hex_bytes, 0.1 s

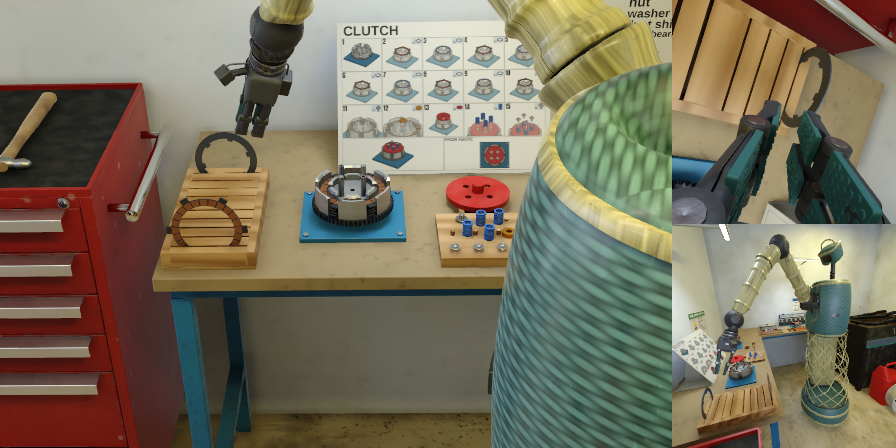R -173 721 1515, -28 89 35, -1 -37 93, 18. Base. Camera 895, -1 53 85, 100 3 0

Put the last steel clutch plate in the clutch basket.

87E88682D8A577182ED6D800800800
